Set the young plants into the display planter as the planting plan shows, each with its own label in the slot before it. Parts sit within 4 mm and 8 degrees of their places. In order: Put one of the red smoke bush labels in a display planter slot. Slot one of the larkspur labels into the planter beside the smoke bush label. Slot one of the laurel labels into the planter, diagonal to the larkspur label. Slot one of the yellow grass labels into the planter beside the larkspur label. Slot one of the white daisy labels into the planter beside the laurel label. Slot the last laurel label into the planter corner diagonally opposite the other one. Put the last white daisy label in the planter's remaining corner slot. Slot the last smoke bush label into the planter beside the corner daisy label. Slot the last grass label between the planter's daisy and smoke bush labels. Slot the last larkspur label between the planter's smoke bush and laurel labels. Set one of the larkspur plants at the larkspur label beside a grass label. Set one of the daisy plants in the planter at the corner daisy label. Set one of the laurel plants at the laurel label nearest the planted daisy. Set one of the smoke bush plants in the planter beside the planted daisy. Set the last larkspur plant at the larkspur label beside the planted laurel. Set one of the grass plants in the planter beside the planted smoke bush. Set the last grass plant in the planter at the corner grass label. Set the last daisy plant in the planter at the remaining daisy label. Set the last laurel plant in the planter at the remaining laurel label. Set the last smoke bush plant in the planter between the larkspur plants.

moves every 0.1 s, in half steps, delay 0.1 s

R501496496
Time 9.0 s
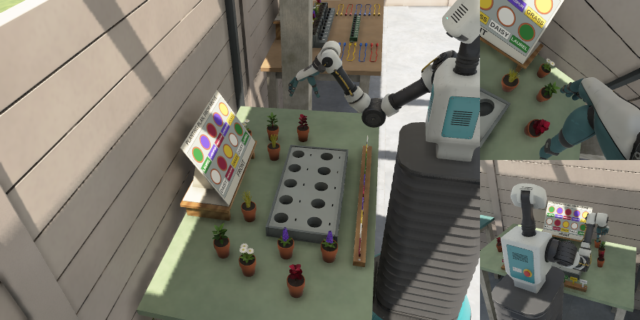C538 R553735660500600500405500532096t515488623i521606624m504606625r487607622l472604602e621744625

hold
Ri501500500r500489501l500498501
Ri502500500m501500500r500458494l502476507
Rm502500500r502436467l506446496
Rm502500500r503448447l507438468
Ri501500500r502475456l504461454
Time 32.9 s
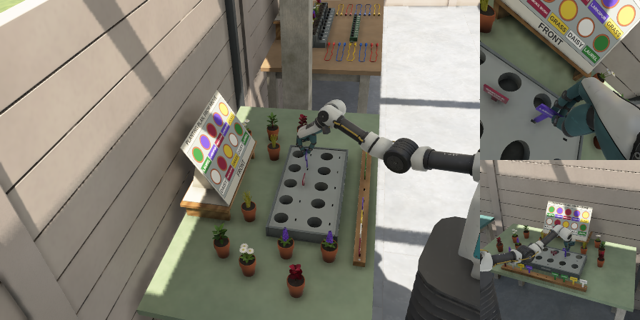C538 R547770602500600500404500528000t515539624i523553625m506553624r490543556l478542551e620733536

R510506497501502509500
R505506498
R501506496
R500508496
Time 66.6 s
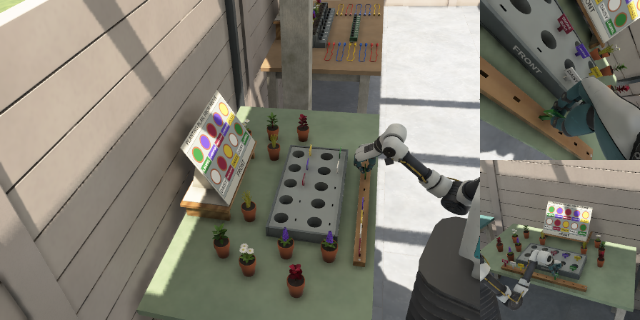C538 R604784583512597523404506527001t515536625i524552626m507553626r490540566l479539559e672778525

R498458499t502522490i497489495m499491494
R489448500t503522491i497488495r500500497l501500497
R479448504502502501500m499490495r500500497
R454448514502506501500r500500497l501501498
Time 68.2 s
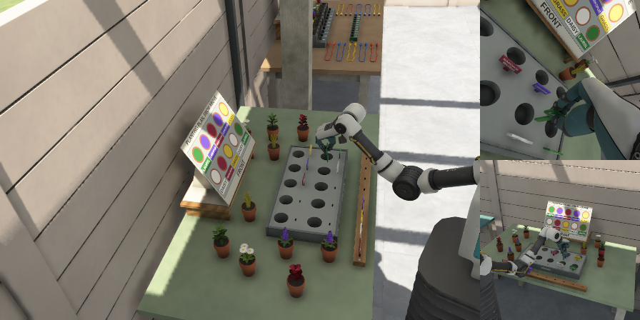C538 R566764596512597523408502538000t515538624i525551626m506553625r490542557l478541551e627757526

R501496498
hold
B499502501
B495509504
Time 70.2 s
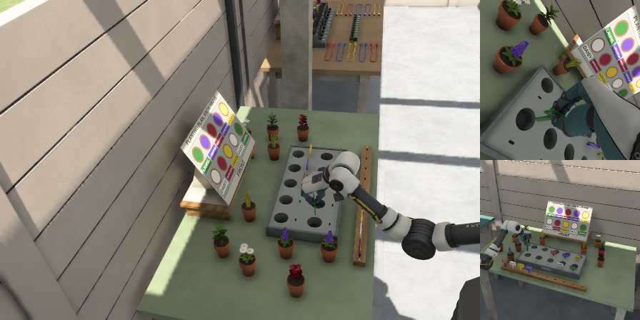C538 R543764522507596525402502522000t515538624i525551625m506553625r490543556l478542550e615757464

hold
hold
hold
hold
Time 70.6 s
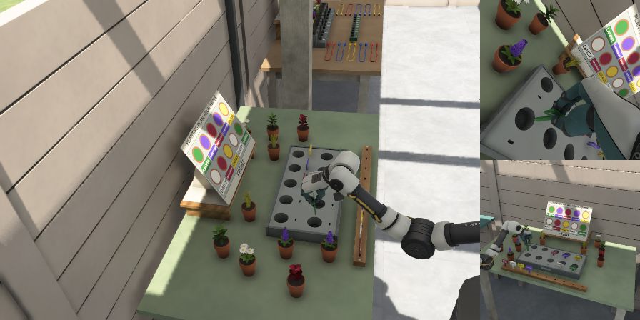C538 R543764522507597525402502522000t515538624i525551625m506553625r490543556l478542550e615757464

hold
hold
hold
R485498500500502500500t504522491i496488495
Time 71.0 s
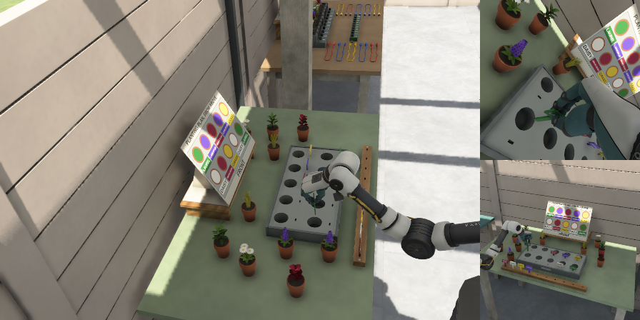C538 R543765523507597525402502522000t515538624i525551625m506553625r490543556l478542550e615757464

R466500504
R450504508501504503500
R440506510501506503500
R444512510501506503500
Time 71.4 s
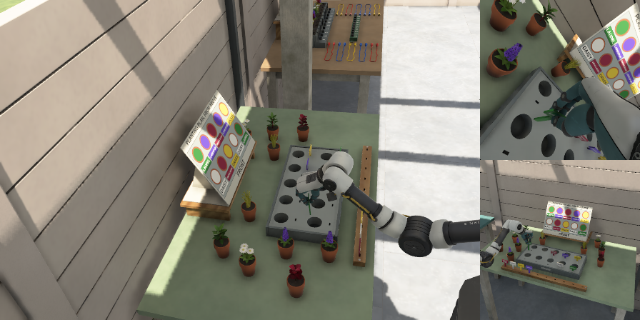C538 R537765524507597525403501523000t515538624i526550625m506553625r490543556l478542550e611753464

R452514507501504503500
R473518504501504503500
R487516501
R498510499
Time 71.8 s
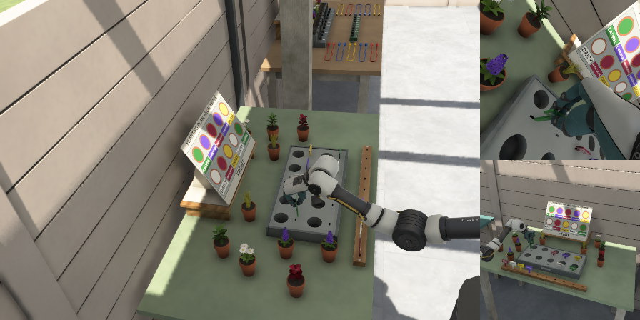C538 R527769526507597524404501527000t515538624i526550625m506553625r490543556l478542550e606746464

R501502496502500501500
hold
hold
hold
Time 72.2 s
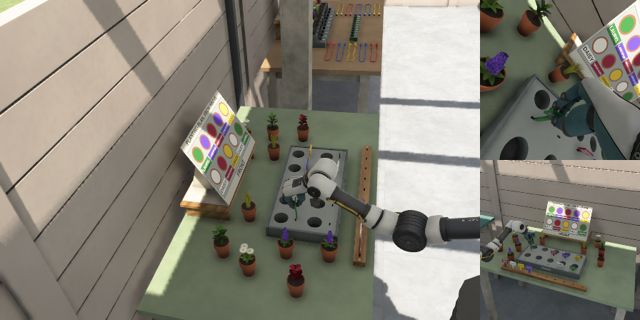C538 R526771526507597525404500527000t515538624i526550625m506553625r490543556l478542550e607747463

Rt505522491i494487494
R501496498502502501500
R501500496504514506500
R501506496506526511500
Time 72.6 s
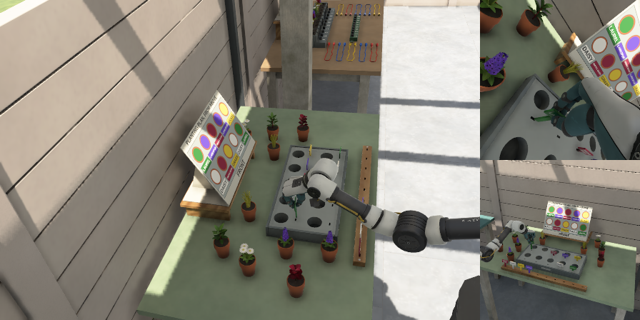C538 R526771526507596526404499529000t515538624i523551625m506553625r490543556l478542550e606747463

R502508494505520509500i497487494m499491495
R501508496
R501508498500502500500
R501508498
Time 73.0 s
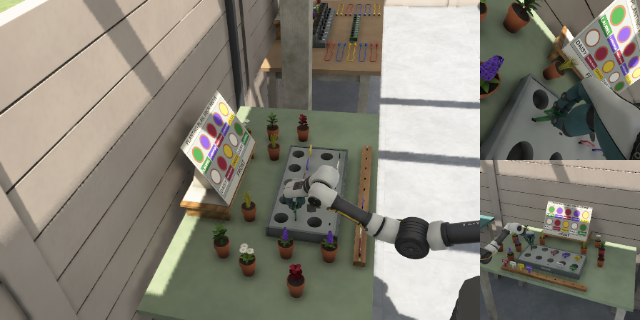C538 R526773526505596527408494539000t515538624i525551625m505553625r490543556l478542550e607751460

R501506498
R501506496
R501508496
R501508496
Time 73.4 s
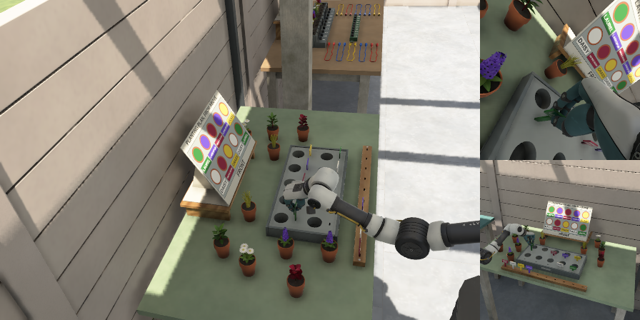C538 R526775526505596527408494540000t515538624i525551625m505553625r490543556l478542550e608751460

R501508498
R501506498
R501506496
R503506497
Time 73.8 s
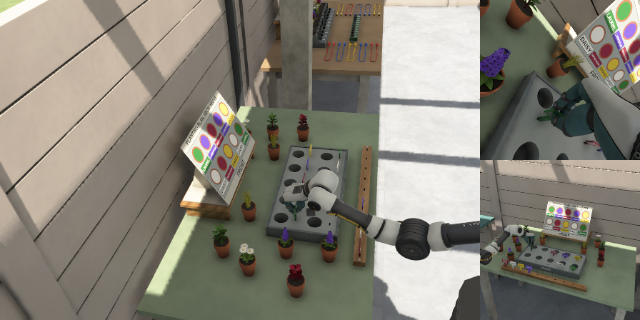C538 R526778526505596527408494540000t515538624i525551625m505553625r490543556l478542550e608752460

R501508496
R501508498
R501508498
R501506498
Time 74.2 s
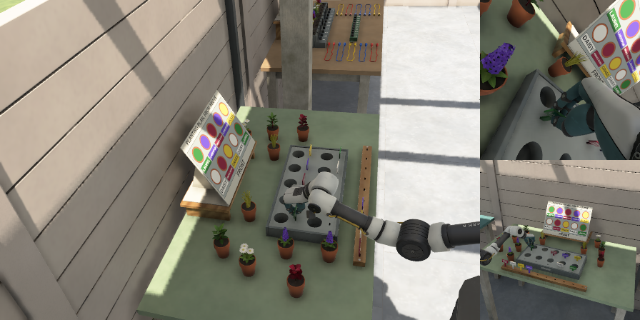C538 R526780526505596527408494540000t515538624i525551625m505553625r490543556l478542550e609753459

R501506496
R501506496
R501506496
R501506498
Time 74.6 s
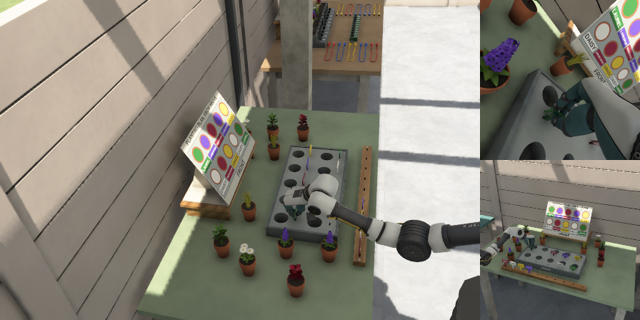C538 R526782526505596527408494540000t515538624i525551625m505553625r490543556l478542550e609753459

hold
R501498498
R501496496
hold
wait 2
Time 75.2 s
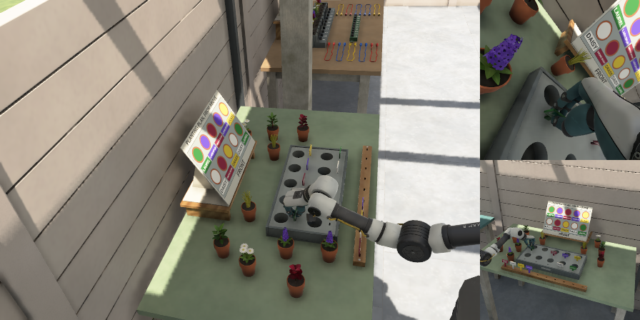C538 R526783526505596527408494540000t515538624i525551625m505553625r490543556l478542550e609754459

hold
hold
Rt504522491i495486494
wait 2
Rt502511496i499493497m500495498
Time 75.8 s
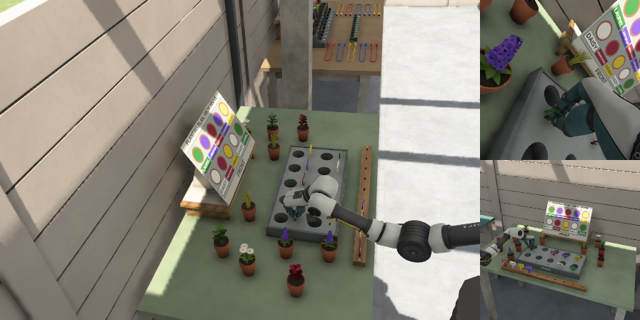C538 R526783526505596527408494540000t515538624i523551626m505553625r490543556l478542550e609754459

Rt501500500i501500500m501500500
Rt501498500i501502500m500502500
Rt501496500i501506501m500504500
hold
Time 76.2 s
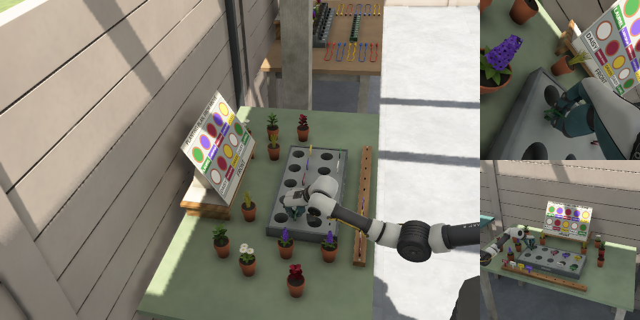C538 R526783526505596527408494540003t515536625i524553626m506554625r490543556l478542550e609754459

Rt500498500i500502500
Rt500501500i499503499m500501500r500498503l500498504
Ri499502499m500501500r500499503l500499503
R501486496t500497500i500507500m500506500r500498506l501498506
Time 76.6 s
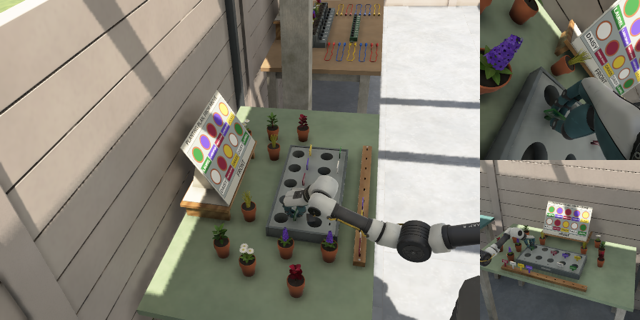C538 R526783526505596527408494540008t515534625i524557626m506557625r490542558l478541552e609754459

R501466496r500499504l501499502
R505454493499500502500i500504500l501498503
R514458491496498500500r500500502l501499503
R535470484491498501500m501500500r500500502
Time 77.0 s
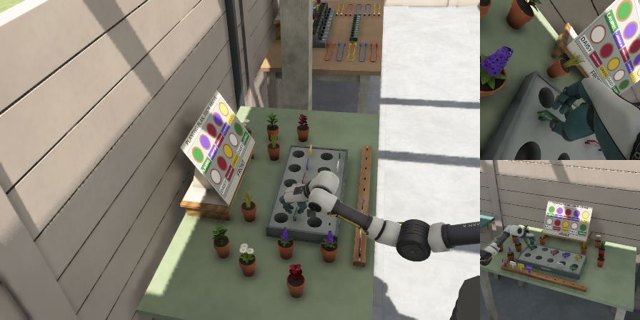C538 R527777525505596527408494540017t515531625i524563626m506563625r490541562l479539556e609753459

R555478475487496501500r500500502
R576486466482494502500r500500502
R594492460478494500500l500501501
R602496455477494499500
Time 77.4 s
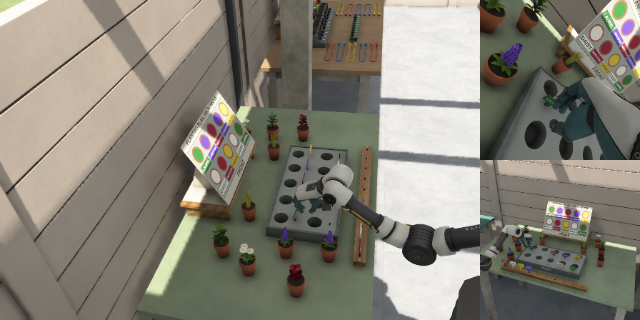C538 R539774520503598517407496537017t515531625i524563625m507563625r490541565l479538559e615760460

R605498453477494499500r500499501
R605498453474492500500
R605498453474492500500
R599496458476494501500
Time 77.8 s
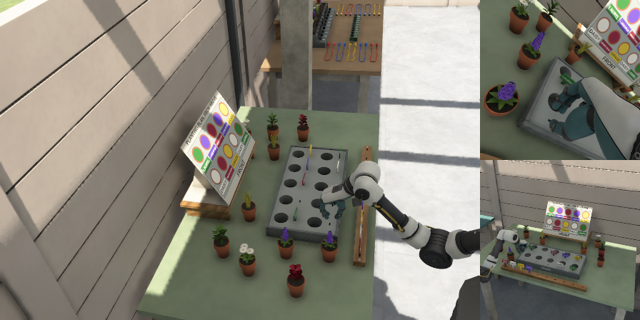C538 R560774511502600501406501533017t515531625i524563625m507563625r490540566l479539559e631771465

R589496460478494500500
R575498463481494499500
R557498471486496499500
R538498481489498500500
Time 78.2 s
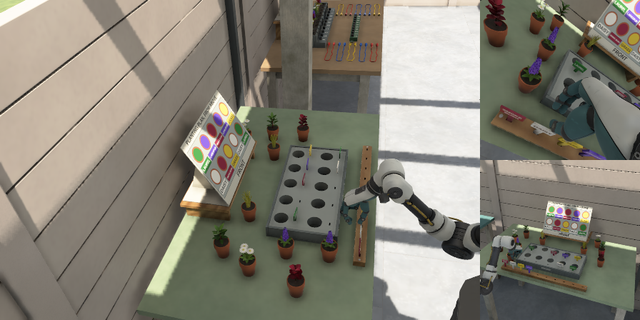C538 R577774503502599488404505528017t515531625i524563625m507563625r490540566l479539559e653775474

hold
hold
R499496497498500499500
hold
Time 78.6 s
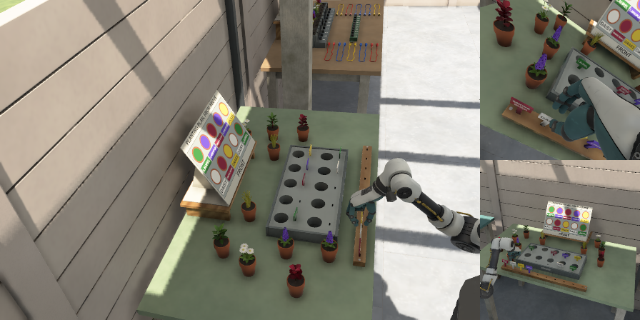C538 R580774501502599485404506528017t515531625i524563625m507563625r490540566l479539559e661773478

hold
R501514498
R501530496
R500540496
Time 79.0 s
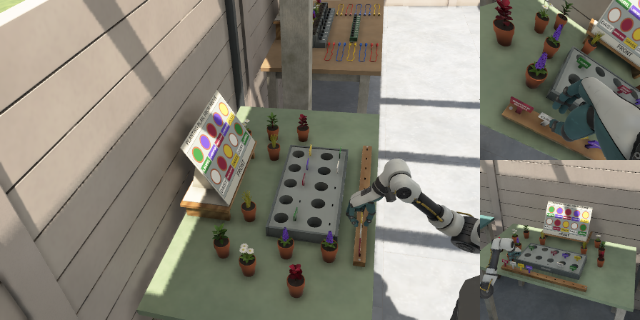C538 R580776502502599484404506528017t515531625i524563625m507563625r490540566l479539559e661773478

R499536497t500505500i500495500m500495500
R499528497
R501518498t500505500i500494500m500495500
R501508498t500505500i500494500m500495500
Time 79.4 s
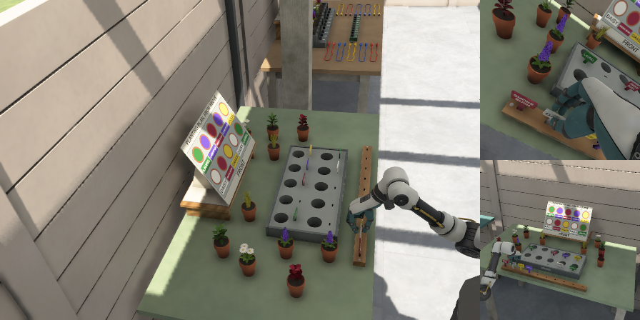C538 R580783502502599484404506528009t516535625i524559626m507558625r490540566l479539559e664776475

Rt499505500i500494500m500495500
Rt499505500i500494500m500495500
R500498496t500502499i500498499m500499499
Rt501510496i499496498m499497498r500501499l500500499
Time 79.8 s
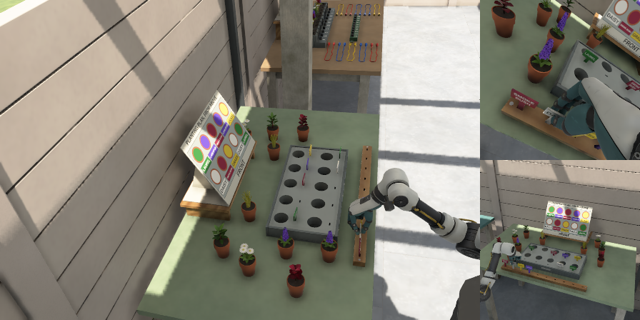C538 R580784502502599484404506528001t515538625i524554626m507554626r490540566l479539559e664777474

Rt502518493i498493496m499493496r500500497l500500497
Rt503522491i497490496m499491495l501500497
R501492498r500500497
R501476498m499490495r500500497l501501498
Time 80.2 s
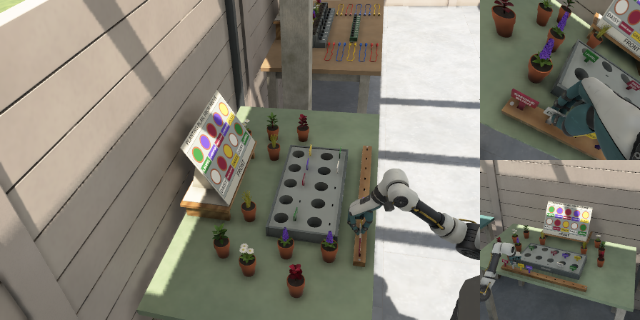C538 R580784501502599484404506528000t515540624i524553625m507554625r490540563l479539557e664777474

R498460499i497489496l500500498
R492454503r500500497l500500498
R483456510502498501500i498489495r500500497l500500498
R462458526501498503500
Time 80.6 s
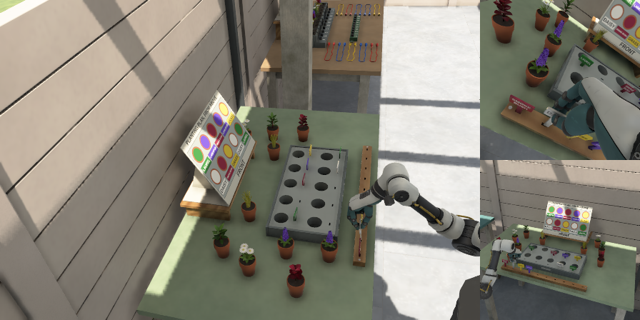C538 R579777502502599485404506528000t515540624i523553626m506554625r490540560l479540554e662775477

R441460539500500504500r500501497l500501498
R427464548502500505500
R424468551504500506500
R432476546r500501499l500501499
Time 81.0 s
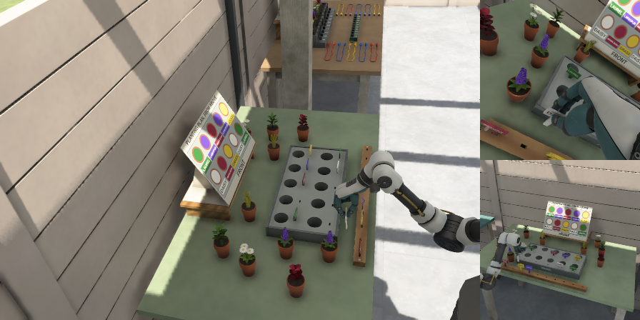C538 R567770511499599485404503527000t515540624i524553625m506554625r490541557l478541552e647770478

R447486537503500503500
R468502522503500503500
R485512511r499501499
R495510502
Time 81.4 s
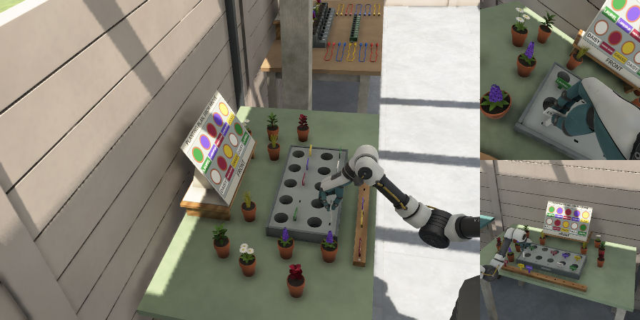C538 R557769518497599486404501527000t515540624i524553625m506554625r490541557l478541551e635764478

hold
hold
hold
R501498496501502503500
R504500495501506507500
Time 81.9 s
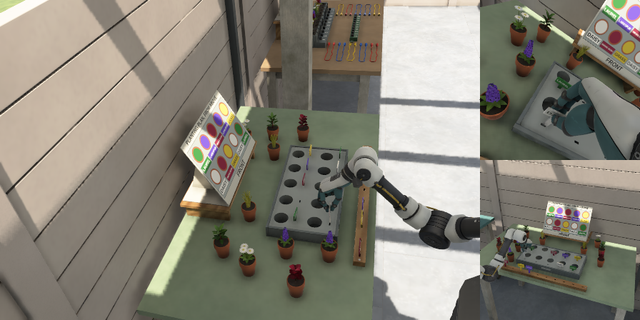C538 R556771518497599487404500527000t515540624i524553625m506554625r490542556l478542551e635764478

R507504494503510510500
R506506496501508509500
R503508497
R501508498
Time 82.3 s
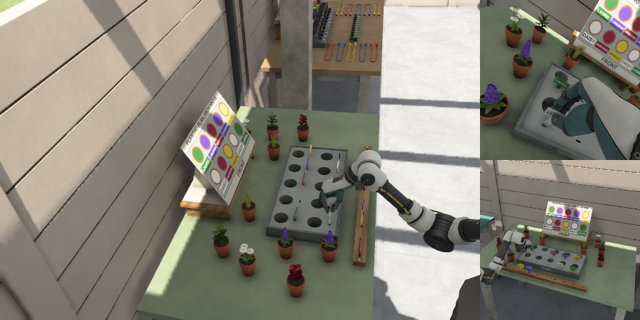C538 R557772518491599488405495532000t515540624i524553625m506554625r490542556l478542551e639767477

R501510498
R501508498
R501508496
R501506496
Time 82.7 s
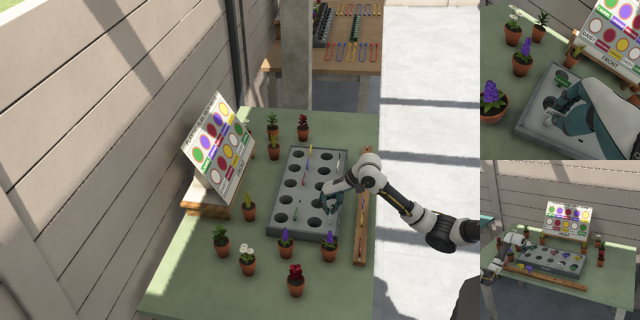C538 R557774518490599487405495532000t515540624i524553625m506554625r490542556l478542551e640768476

R501508496
R501506498
R501508498
R501508498
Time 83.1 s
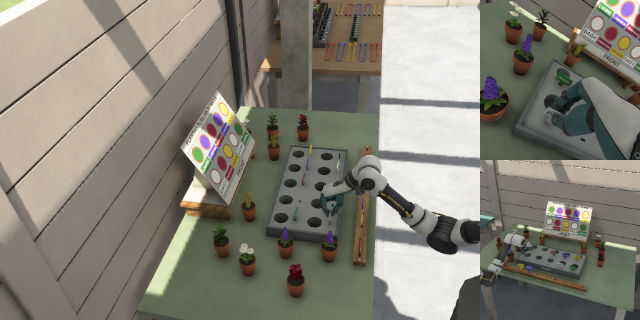C538 R557777518490599487405495532000t515540624i524553625m506554625r490542556l478542551e641769476

R501508496
R501506496
R501506496
R501508498
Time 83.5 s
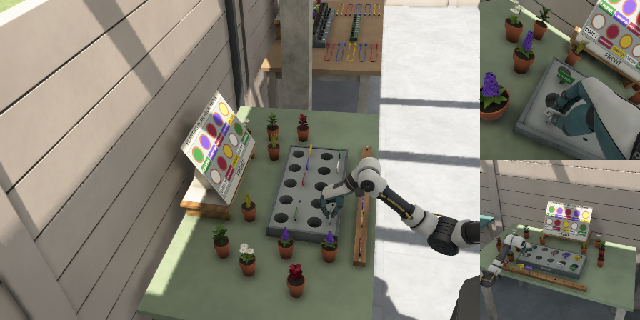C538 R557779518490599487405495532000t515540624i524553625m506554625r490542556l478542551e641770475

R499508497
R499508497
R501508496
R501508496
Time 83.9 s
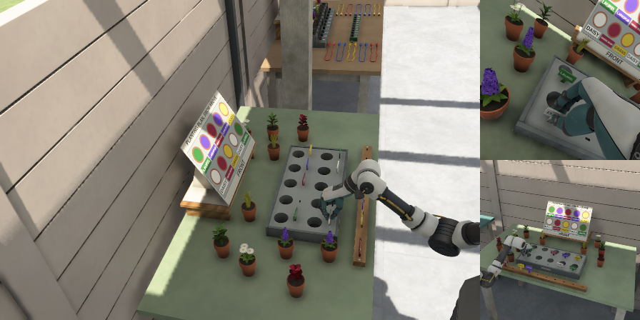C538 R557781518490599487405495532000t515540624i524553625m506554625r490542556l478542551e642770475

R501506498
R501504498
hold
hold
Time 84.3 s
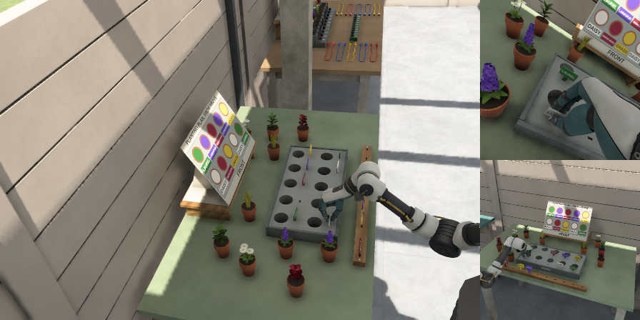C538 R557783518490599487405495532000t515540624i524553625m506554625r490542556l478542551e642771474

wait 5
Rt502513495i498493497m499495497
Rt500502500i500499500m500499500
Rt500498500i500502500m500502500
Rt500496500i500504500m500503500
hold
Ri500502500m500502500
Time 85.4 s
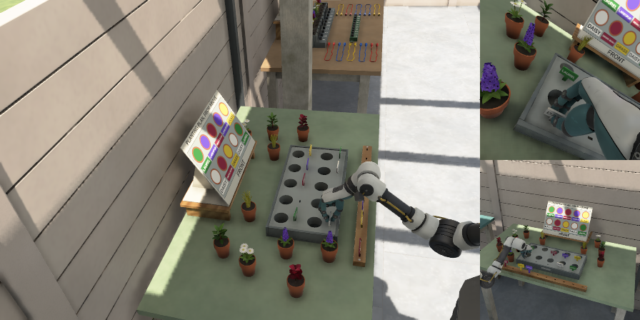C538 R557783518490599487405495532003t515537624i524555625m506556625r490542556l478542551e642771474

R501490496t500495500i500506500m500506500r500500503l500499502
R501472496r500499504l501497503
R502456494502500501500r501497505l501498505
R508454486504500501500t500498500i499502500r500499506l500499503
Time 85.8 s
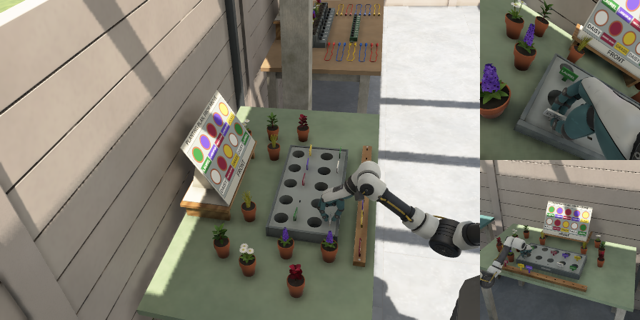C538 R557782518490599487405495532013t515533624i524561625m506561625r490542558l478540553e642771475

R517464468506500500500l500500502
R531476443508498501500r500501503l500500502
R542486422510496502500r500500502
R550494406511496504500r500500502l501500502
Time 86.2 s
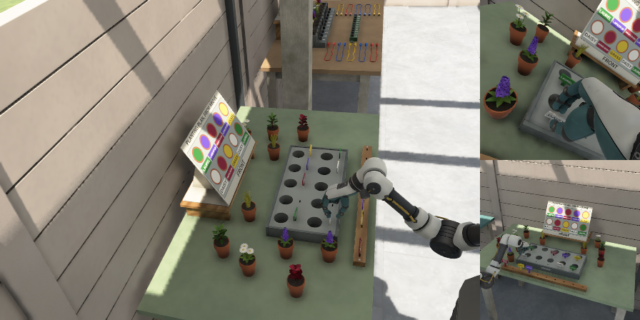C538 R560775512489599491405493531017t515531624i523562625m506563625r490540564l478539557e644772473

R553496400514498503500l501500502
R551498404512498503500
R544496416510498502500
R534498436508498501500
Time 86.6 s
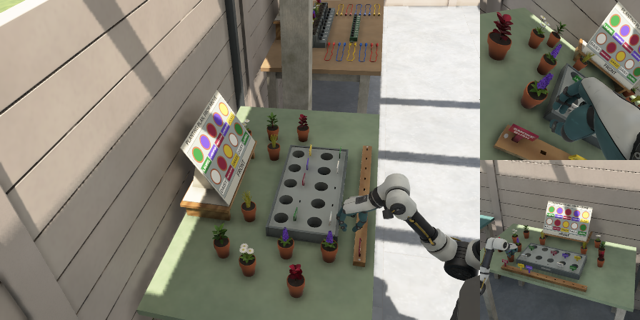C538 R571774494486599500405487529017t515531624i523562625m506563625r490540566l479539559e650783457

R521498457
R511498478503498499500
R503498493
hold
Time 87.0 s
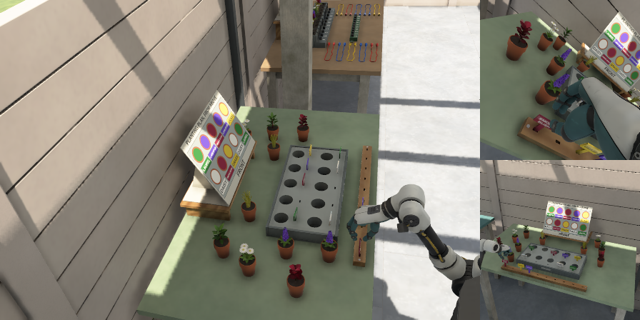C538 R576774485486599504405485527017t515531624i523562625m506563625r490540566l479539559e650786445

hold
hold
hold
R500496496
R498496495
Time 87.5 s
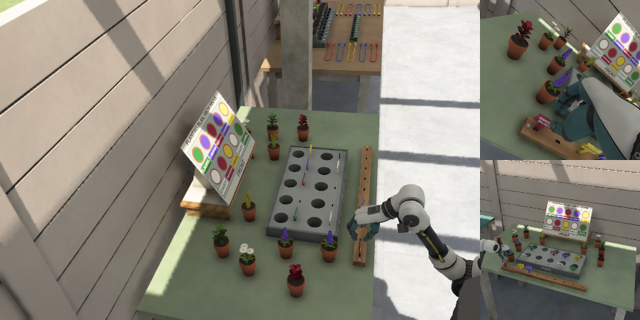C538 R576774485486599504405485527017t515531624i523562625m506563625r490540566l479539559e650786445

hold
hold
hold
R501514498499500502500
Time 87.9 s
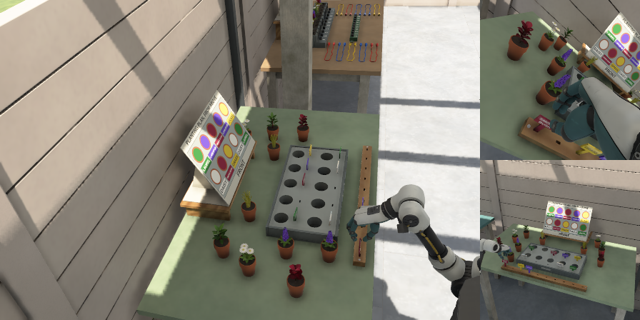C538 R575774485486599504405485527017t515531624i523562625m506563625r490540566l479539559e649786444

R501530498
R501538498
R501536498t500504500i500496500m500496500
R501528498
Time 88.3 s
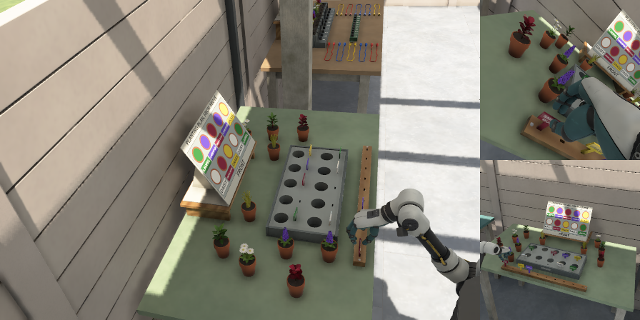C538 R575779485485599504405485527017t515531624i523562625m506563625r490540566l479539559e653787443

R501518498t500504500i500495500m500496500
R501508498t500504500i500495500m500496500
Rt500504500i500495500m500496500
Rt500504500i500495500m500496500
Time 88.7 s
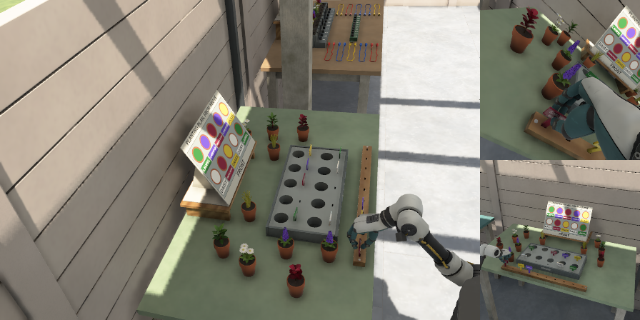C538 R576784485485599504405485527007t515535624i523557625m506558625r490540566l479539559e656788442

Rt500504500i500495500m500496500
Rt500499500i500498500m500495500
R499486497t500505498i499497499m500499499
R499468497t501514495i498494497m499496497r500500497l500500498
